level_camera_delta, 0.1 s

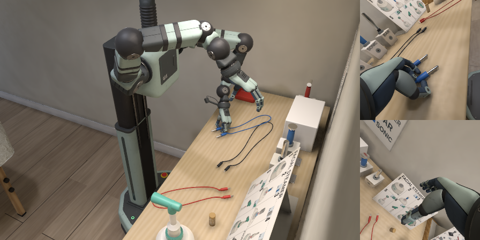R 191 622 889, 0 100 0, 88 0 -47, 81, tips 13 -10 103, 18 89 104, 3 90 105, -11 90 102. L 159 1077 1292, -30 95 -13, -41 -1 91, 12, tips 15 -22 90, 14 -56 91, 5 -36 62, -8 -34 55. Base. Camera 1073, -2 61 79, 100 4 0

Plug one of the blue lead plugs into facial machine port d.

R501500500 L501499500500500500495t500496501i500504501m500499500r500500501
